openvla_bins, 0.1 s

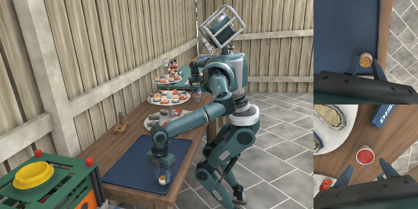R 326 -105 1848, 16 97 18, 92 -21 34, 78. L 26 312 980, 10 93 35, 79 14 -59, 38. Base. Camera 1446, -10 -93 -35

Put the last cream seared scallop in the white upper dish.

128 128 128 128 128 128 181 131 116 136 128 125 127 81 128 128 128
